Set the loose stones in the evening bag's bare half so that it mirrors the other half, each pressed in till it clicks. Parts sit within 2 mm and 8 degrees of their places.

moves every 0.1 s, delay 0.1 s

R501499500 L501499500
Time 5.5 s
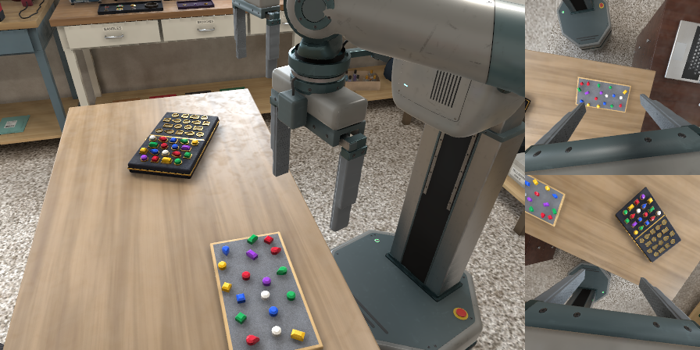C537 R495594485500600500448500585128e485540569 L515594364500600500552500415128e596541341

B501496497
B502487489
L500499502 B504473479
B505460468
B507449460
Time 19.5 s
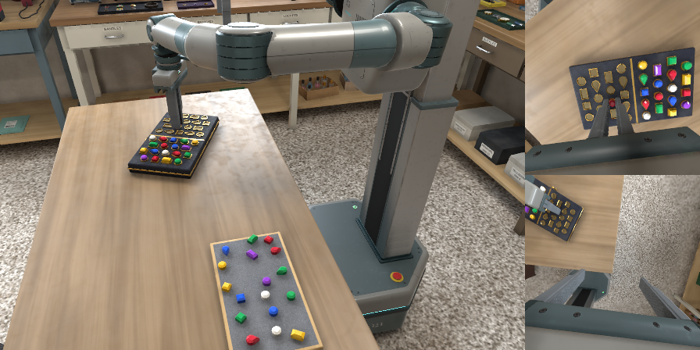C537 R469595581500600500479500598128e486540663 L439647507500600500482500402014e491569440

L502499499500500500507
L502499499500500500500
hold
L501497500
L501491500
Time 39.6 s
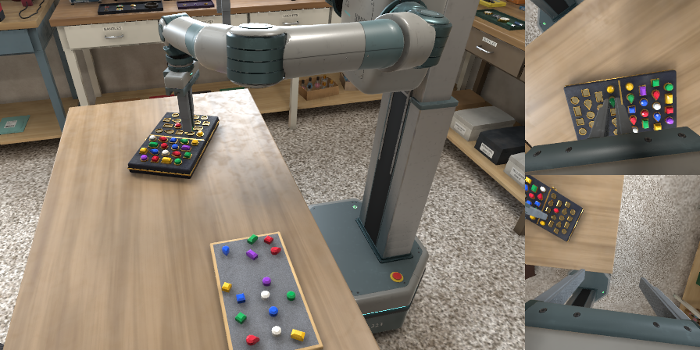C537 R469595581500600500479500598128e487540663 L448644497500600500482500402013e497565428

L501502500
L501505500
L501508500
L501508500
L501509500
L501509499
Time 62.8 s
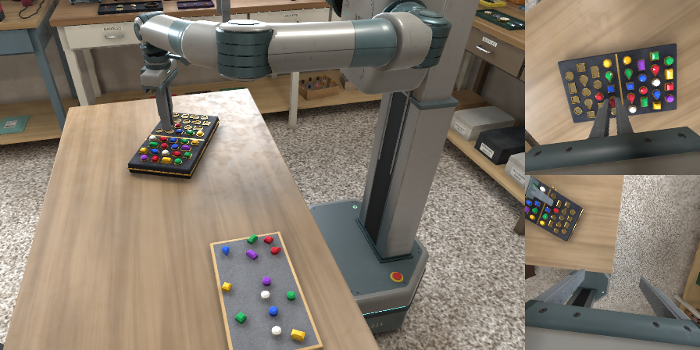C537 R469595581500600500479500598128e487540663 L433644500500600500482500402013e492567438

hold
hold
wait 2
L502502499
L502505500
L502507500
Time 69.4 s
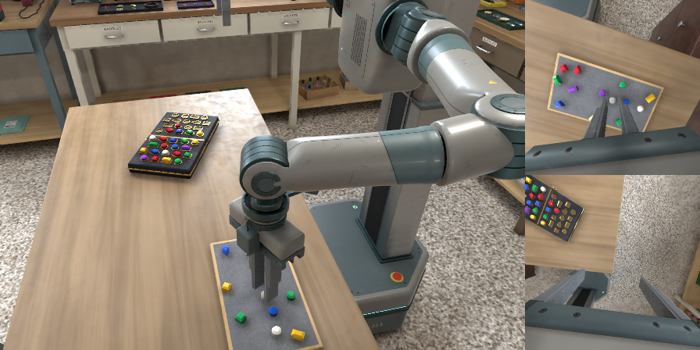C537 R469594581500600500479500598128e486540663 L500649365500600500564500423024e585574375

hold
hold
L501505501
L501510501
L502512501
L501508501
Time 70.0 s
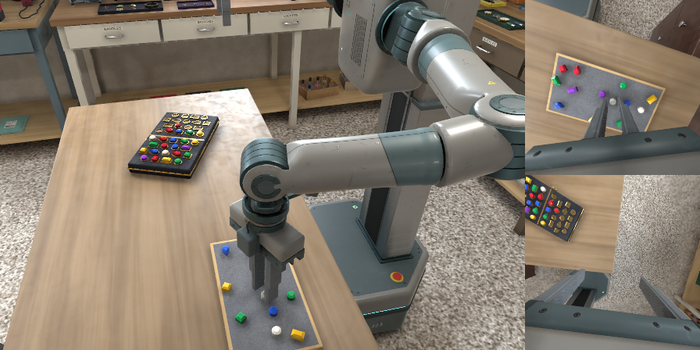C537 R469594581500600500479500598128e486540663 L500652366500600500564500423024e585574375

hold
L501500501500500500476
L501499501
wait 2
L501497501
L501490501
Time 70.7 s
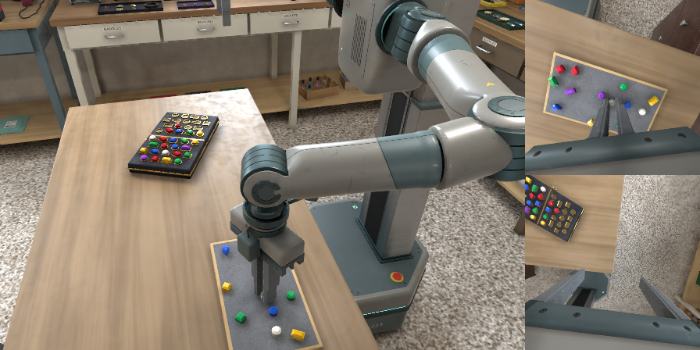C537 R469594581500600500479500598128e486540663 L500653366500600500564500423014e585575375

L500481502
L496475509500501500500
L491473519500503500500
L481477538500507499500
L471482555500510500500e468490503
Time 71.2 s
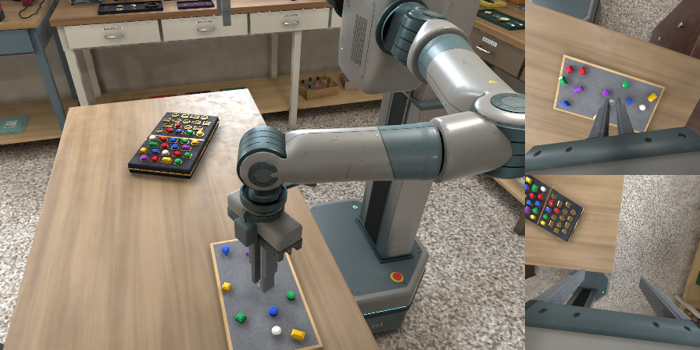C537 R469594581500600500479500598128e486540663 L498645370500600500562500421014e583573375

L464487567500512500500e459489505
L462491573500513500500e451487508
L462494574500513500500
L462496574500514500500
L462496574501514500500
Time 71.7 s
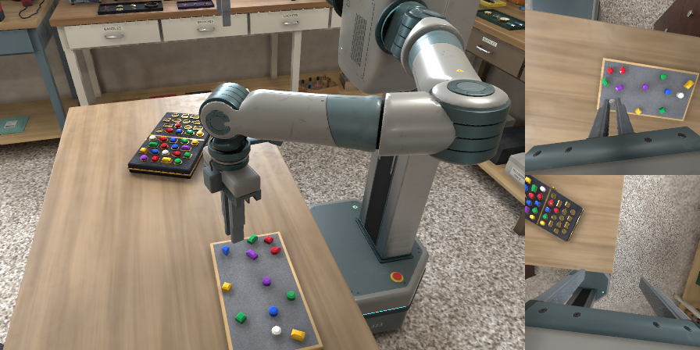C537 R469595581500600500479500598128e486540663 L482641397500600499547499412014e565569378

L462498574501514500500e440490520
L461498574501513500500
L461498574500513500500
L461498574500513501500
L462499574500514501500
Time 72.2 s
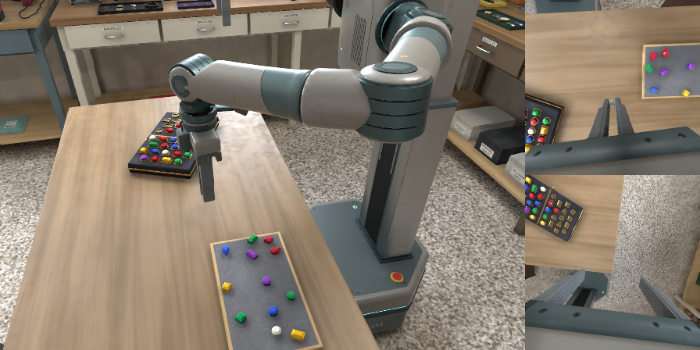C537 R469594581500600500479500598128e486540663 L466641426501600499530499405014e541565387

L462499574501514501500e439495539
L462499574501514500500
L462499574501513500500
L461499574500513501500
L461499574500513501500
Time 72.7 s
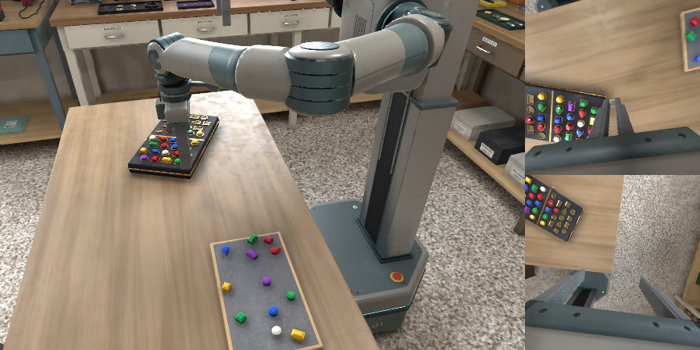C537 R469594581500600500479500598128e487540663 L451641456501600500512500401014e517564404

L461499574500514501500
L462499574501513501500e450501563
L462500573501514501500
L462500572500513501500
L464500569500513501500
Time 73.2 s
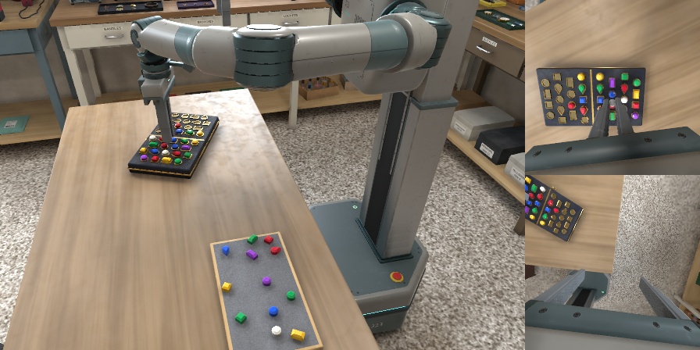C537 R469595581500600500479500598128e487540663 L435641485501600500493500400014e497564428

L471502557500510501500
L480504541500508501500
L489506522
L495507509
L499506502
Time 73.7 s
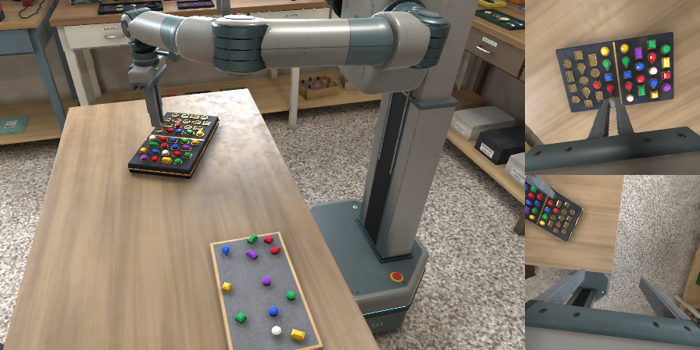C537 R469595581500600500479500598128e487540663 L426643501500600499483499402014e489567445

hold
hold
hold
hold
hold
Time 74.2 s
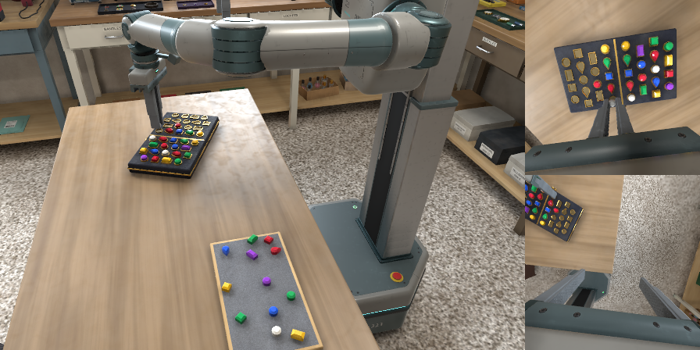C537 R469595581500600500479500598128e487540663 L426644501500600500482500402014e489568445

hold
hold
L502499497
hold
L502499497
hold
L502499499
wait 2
L502502499
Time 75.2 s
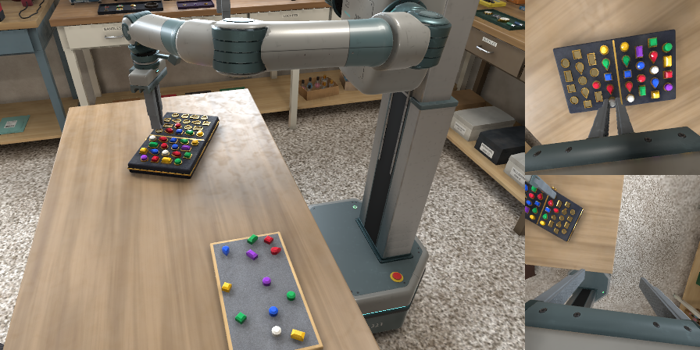C537 R469595581500600500479500598128e487540663 L426644501500600500482500402014e489568444

L502505500
L502508500
L501508500
L501508499
L501508499
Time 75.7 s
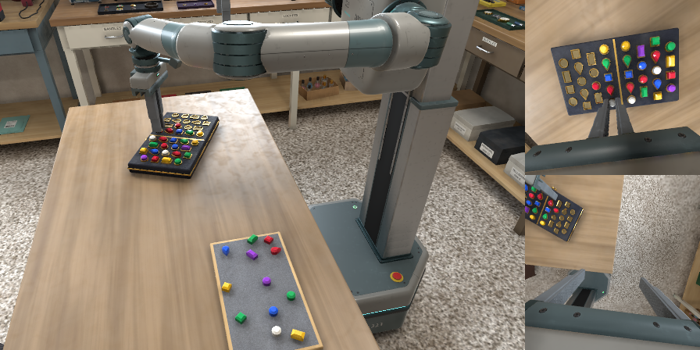C537 R469595581500600500479500598128e487540663 L426647501500600500482500402014e489569444

L501510499
L501512499
hold
hold
L502506499
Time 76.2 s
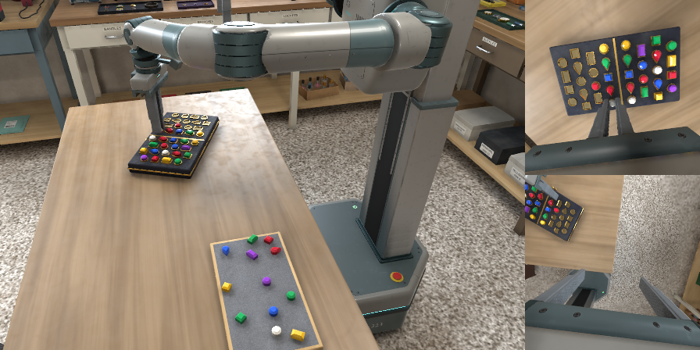C537 R469594581500600500479500598128e486540663 L426647501500600500482500402014e489570444

L502501499
L502500499
hold
hold
hold
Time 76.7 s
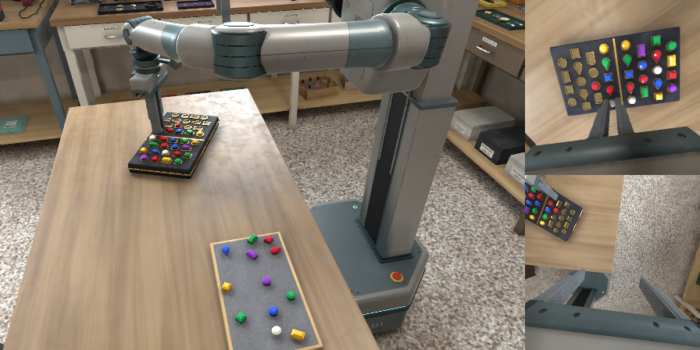C537 R469595581500600500479500598128e487540663 L426647501500600500482500402014e489570444

hold
hold
L502500499500500500510
L502500499500500500507
L501499499
hold
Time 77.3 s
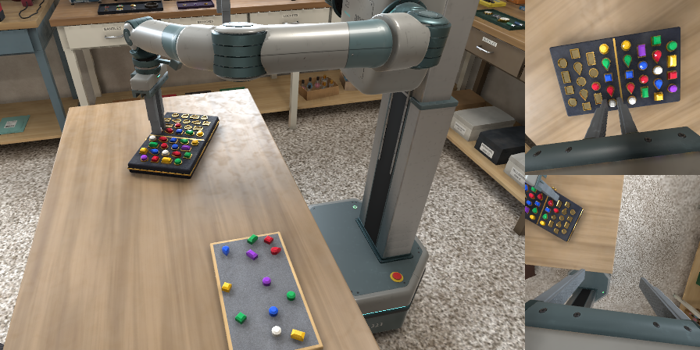C537 R469595581500600500479500598128e487540663 L426648501500600500482500402021e489570444

L501494499
L501487499
L504483495500497500500
L508485488500492500500
L518490472500482500500
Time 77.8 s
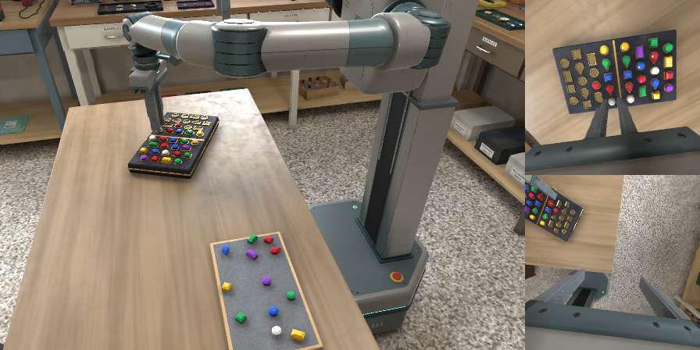C537 R469595581500600500479500598128e487540663 L427644500500600499485499401021e490567443

L529495453501471500500
L538497438501461500500e532491439
L543497430501455500500
L545497428500453500500
L545499428500452499500
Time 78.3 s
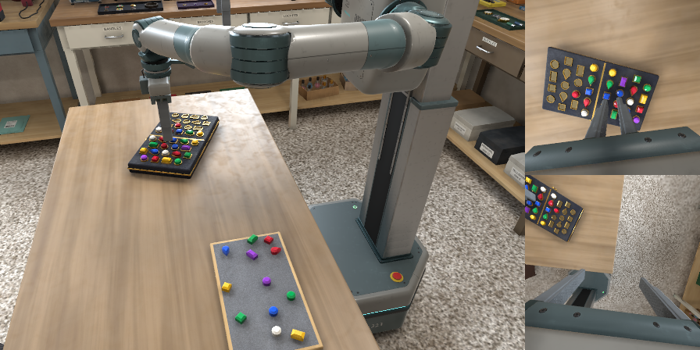C537 R469594581500600500479500598128e487540663 L440642477499600500534500406021e503564420

L545499428500452499500
L545499428500452499500
L545500427500453499500e556497449
L545499427500453500500
L545499428500453500500
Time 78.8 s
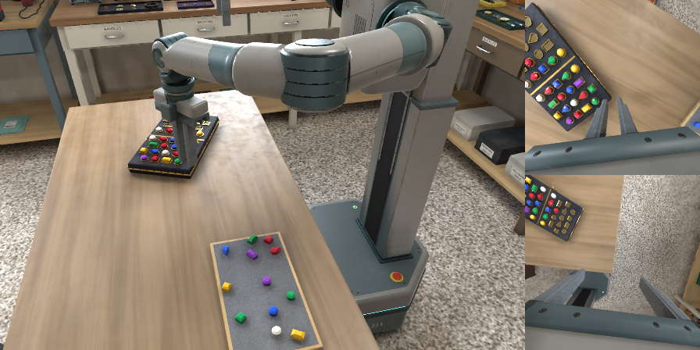C537 R469594581500600500479500598128e487540663 L457642449499600500585501447021e525563397

L546499428500452499500
L545499428500452499500
L545500428500452499500
L545500428500453499500e565507472
L545501428500453499500e562507477
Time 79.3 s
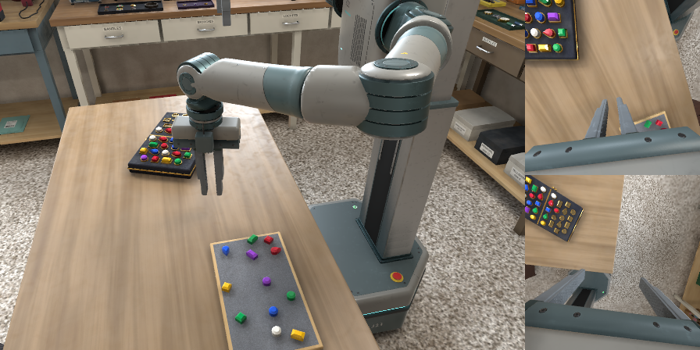C537 R469594581500600500479500598128e487540663 L475642420500600501599500510021e551565382

L545501429499453500500
L544502430499453500500
L539507438499459500500
L531514452500468500500
L520517469500479499500
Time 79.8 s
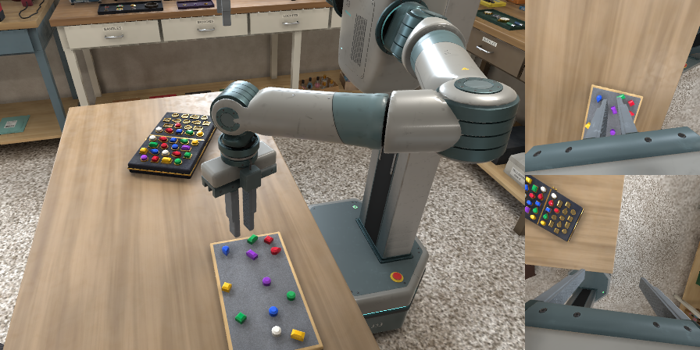C537 R469594581500600500479500598128e486540663 L491644393499600501576500564021e575570376

L511516484
L504511494
L501505500499499500500
hold
hold
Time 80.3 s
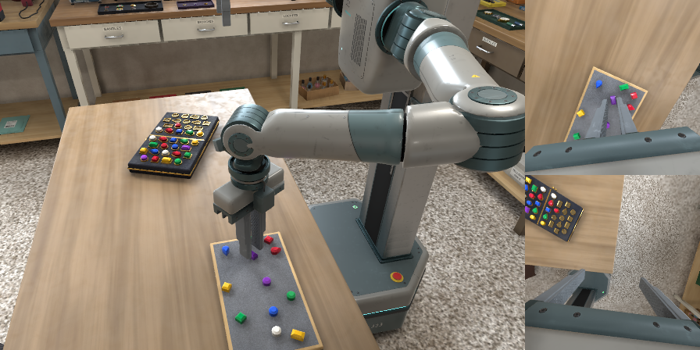C537 R469594581500600500479500598128e486540663 L494649389500600500570500572021e577571375

L501499501
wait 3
L501499502
L500499503
hold
hold
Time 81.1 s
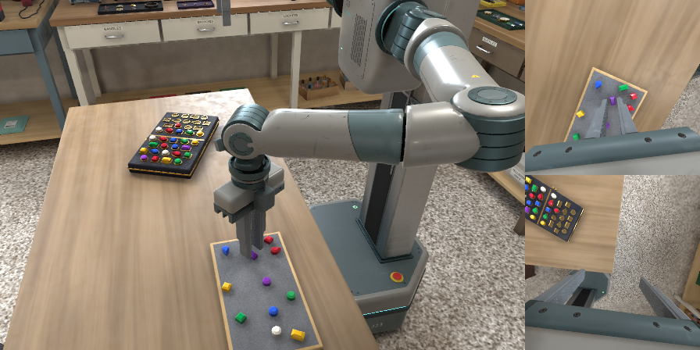C537 R469594581500600500479500598128e486540663 L494649390500600500570500572021e577571375

hold
L501498501
hold
L501499501
L501504501
L502510501
L502511501
L501508501
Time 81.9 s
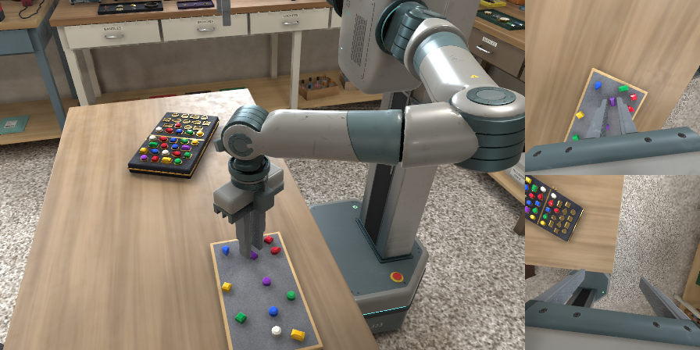C537 R469594581500600500479500598128e486540663 L494651390500600500570500572021e577572375

hold
L501501501500500500479
hold
L501499500
hold
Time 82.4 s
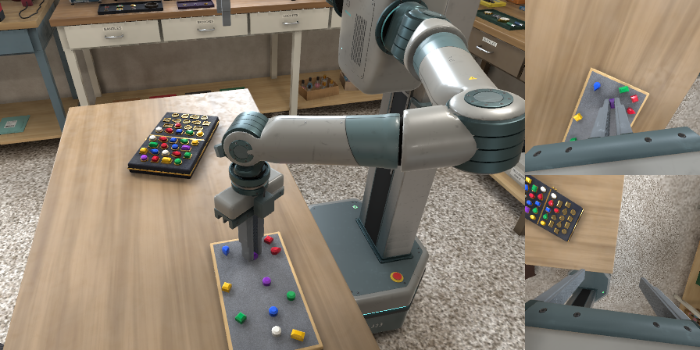C537 R469594581500600500479500598128e486540663 L494653390500600500570500572011e577572375

L501498500
L501491501
L500482502
L498475510500499501500
L494473520500497500500e490488502
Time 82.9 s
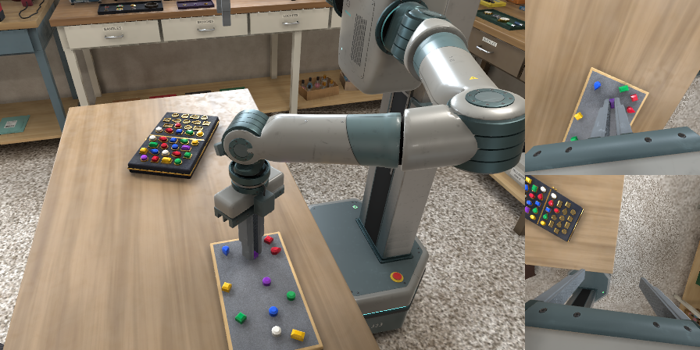C537 R469594581500600500479500598128e486540663 L494650390500600500570500572011e577572375

L487477541500494500500
L480482560500491500500
L475487575500489500500
L472491581500488500500e441485516
L472494584500488500500e437484520
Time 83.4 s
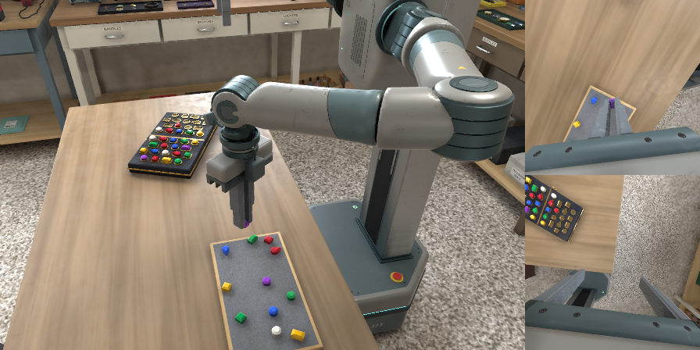C537 R469594581500600500479500598128e486540663 L487643409500600500562500578011e563566378

L473496584500488500500e435485524
L473497584501488500500e433487529
L473497584501488500500
L472498584501487500500
L472499584501487501500
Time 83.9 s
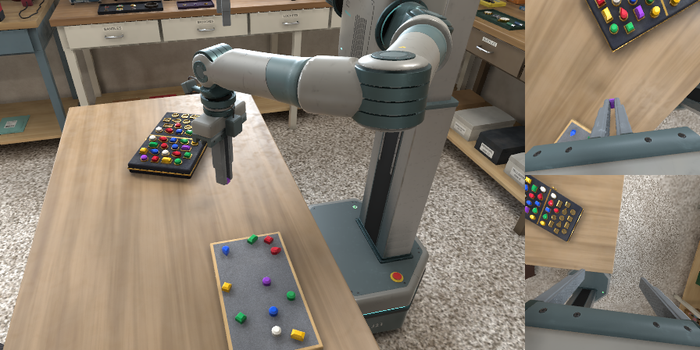C537 R469594581500600500479500598128e486540663 L475641442501600499548500588011e537561390

L472499584501487501500e433492550
L472499584500488501500
L473499584500488500500
L473499584500488501500
L473500583501488501500e447498564
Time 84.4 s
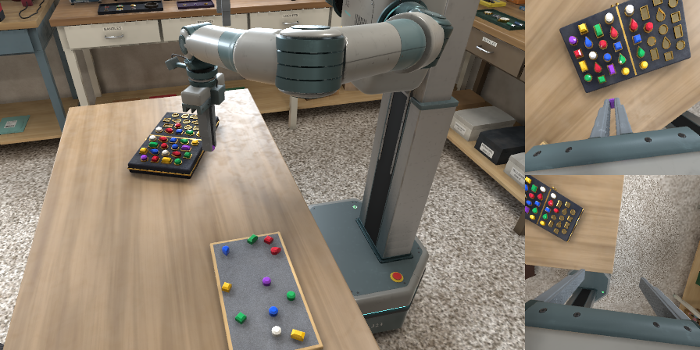C537 R469594581500600500479500598128e486540663 L463641475501600499532501595011e511558411

L474500580501488501500
L478502565501490501500
L484503548501493501500
L492506528
L497507513501498500500
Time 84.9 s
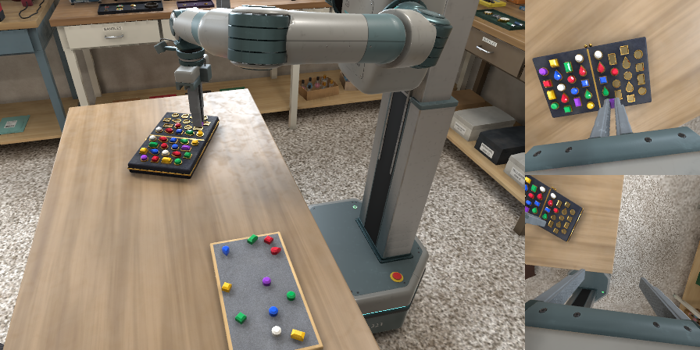C537 R469595581500600500479500598128e487540663 L454642502500600500519500598011e496558431

L500506503
L501504500
hold
hold
hold
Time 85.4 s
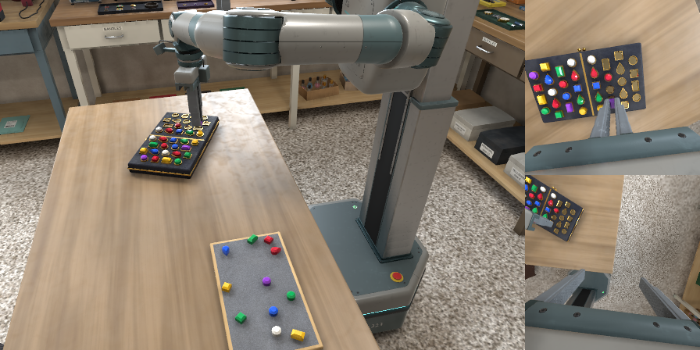C537 R469595581500600500479500598128e487540663 L453644504501600500518500598011e496560432

L501499499500500501500
hold
hold
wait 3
L501499498
hold
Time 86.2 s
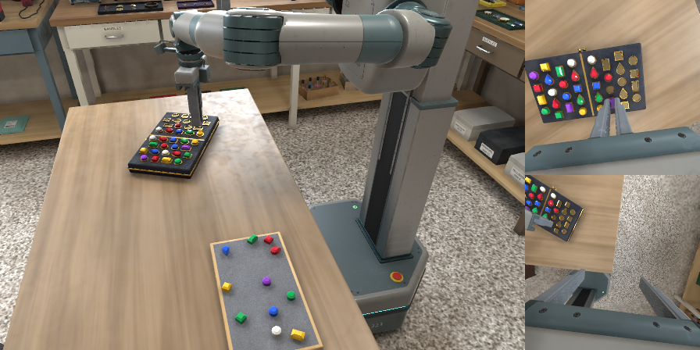C537 R469595581500600500479500598128e487540663 L453644504500600500518500598011e496559432

hold
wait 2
L501502499
L501505499
L502508499
L502508499
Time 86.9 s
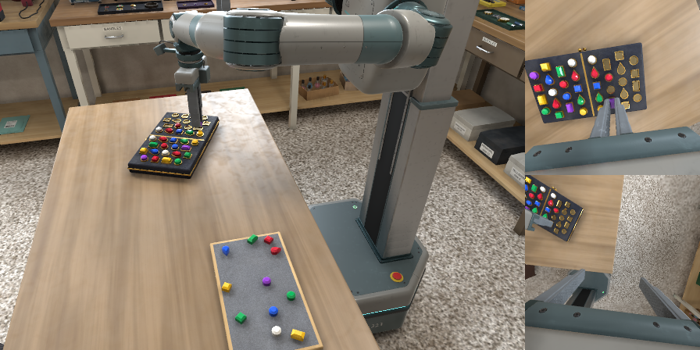C537 R469595581500600500479500598128e487540663 L453645504500600500518500598011e496560432

L502509499
L501509499
L501509499
L501512499
hold
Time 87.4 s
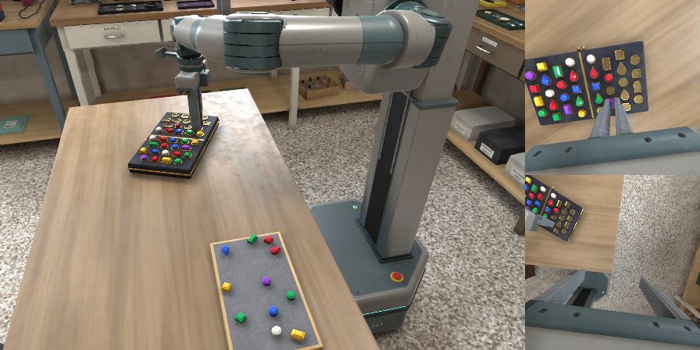C537 R469594581500600500479500598128e486540663 L453647504499600500518500598011e495562432

hold
L502506499
L502501499
L502500499
hold
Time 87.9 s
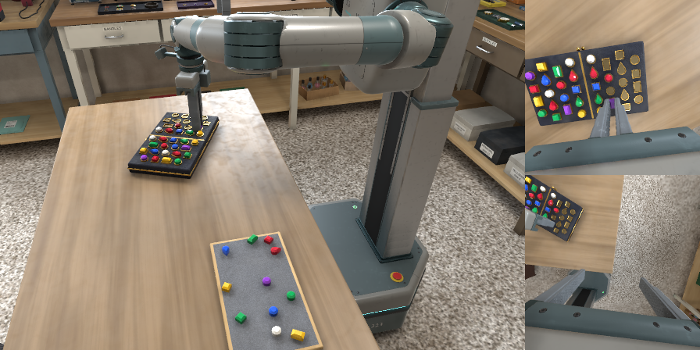C537 R469595581500600500479500598128e486540663 L453647504500600500518500598011e495562432

hold
hold
hold
hold
L502499499500500500510
L502499499500500500506
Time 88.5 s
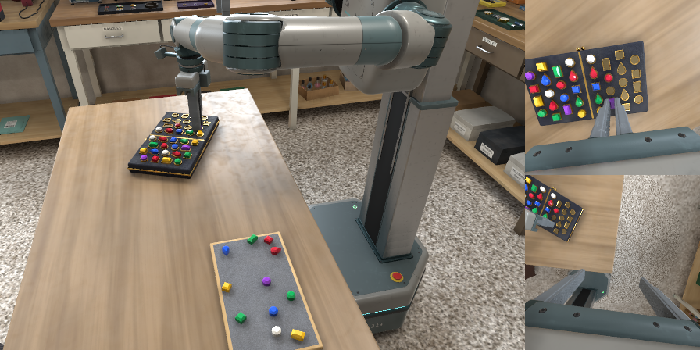C537 R469595581500600500479500598128e487540663 L453647504500600500518500598011e496561432

hold
L501499499
L500495499
L500488500
L502484495
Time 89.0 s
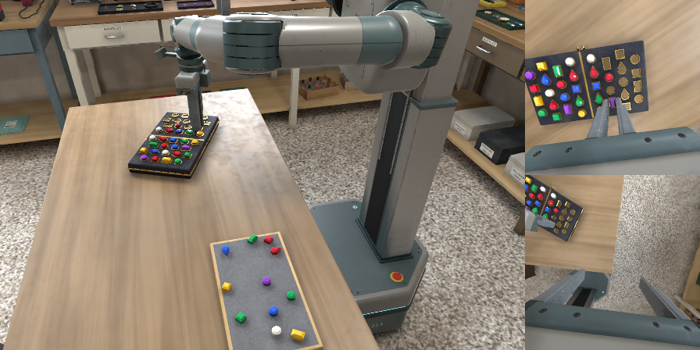C537 R469594581500600500479500598128e487540663 L453646504500600500518500598017e496561432

L506485487
L512490470500500500507e515491477
L518494449e526495460
L524496433
L527497424
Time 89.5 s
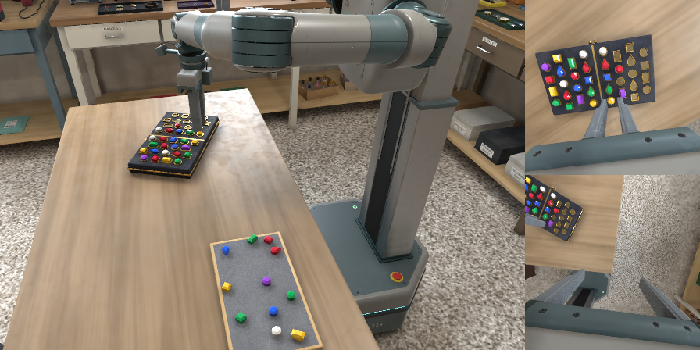C537 R469595581500600500479500598128e487540663 L458643491500600500518500598024e503558420

L528498421
L528499421
L528499421e555504449
L528499421e557504453
L529499421e559505457
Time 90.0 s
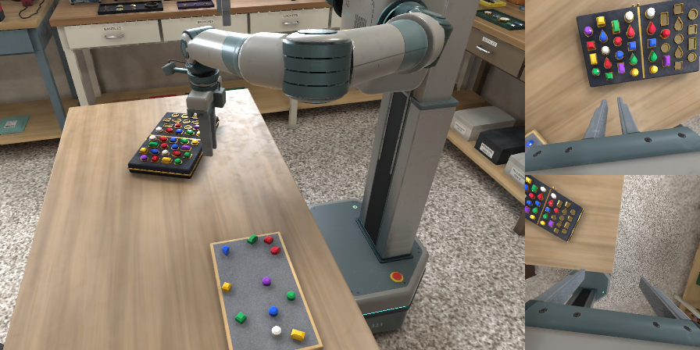C537 R469595581500600500479500598128e487540663 L468642459499600501518499598024e525559397

L529499421e561508460
L529500421e562509464
L528500421
L528499422
L528499422
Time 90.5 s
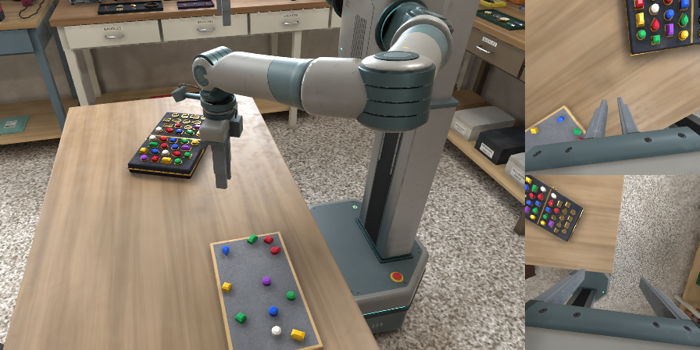C537 R469594581500600500479500598128e487540663 L479642428499600501518499598024e551563382

L528499422
L528499422e552511485
L528499421e546508489
L528499421
L529500422
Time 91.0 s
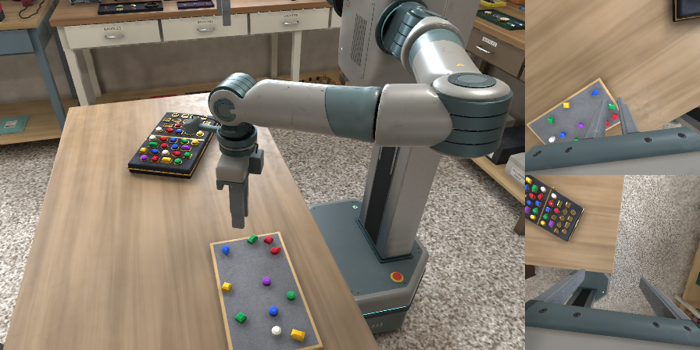C537 R469594581500600500479500598128e486540663 L490642396500600501518499598024e573568376

L529500422
L528501423
L528503423
L524507432
L519513448
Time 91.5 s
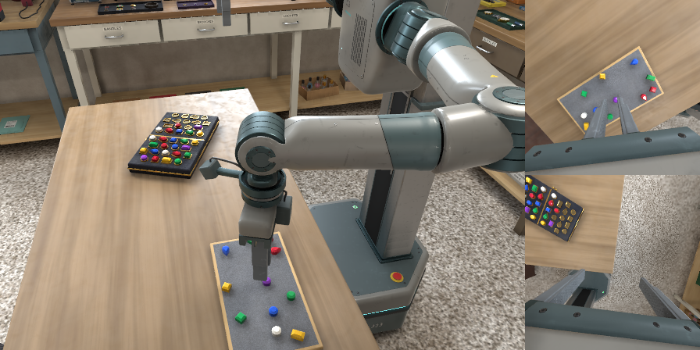C537 R469594581500600500479500598128e486540663 L501643366500600501518499598024e586572375

L512516467
L507515483
L503511494
hold
hold
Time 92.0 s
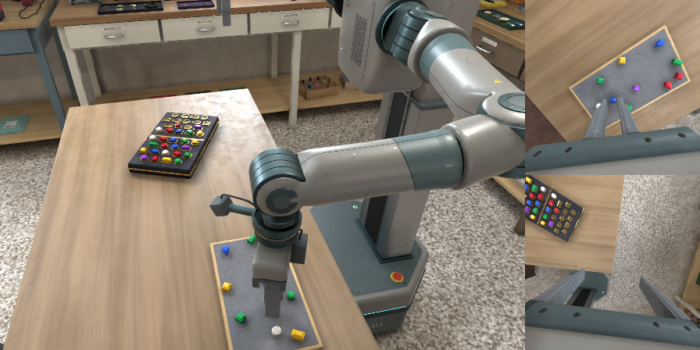C537 R469594581500600500479500598128e486540663 L504649357500600501518499598024e587573374

hold
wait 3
L500498503
hold
hold
hold
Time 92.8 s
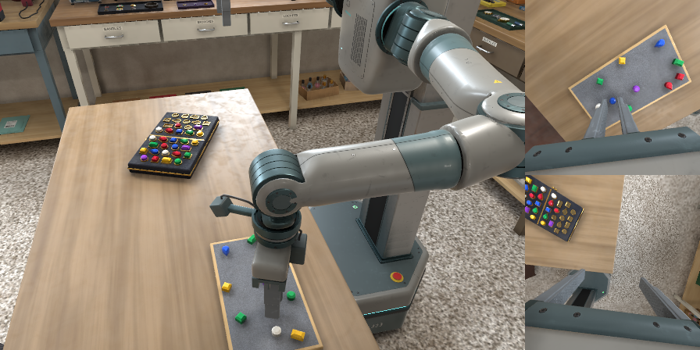C537 R469594581500600500479500598128e486540663 L504649357500600500518500598024e587574374

hold
L501505501
L501510501
L501511501
L500508501
hold
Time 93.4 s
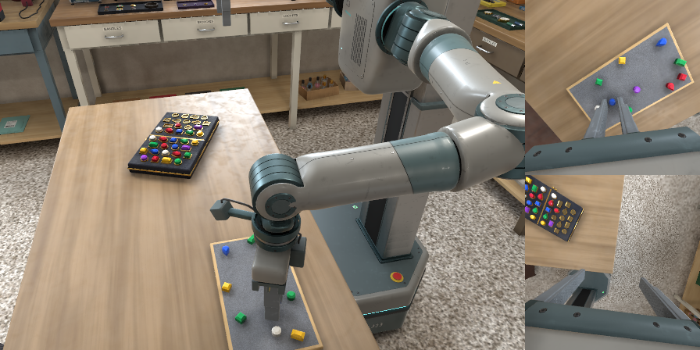C537 R469594581500600500479500598128e486540663 L504652357500600500518500598024e587574374

L501500501499500500476
hold
hold
hold
L501497501
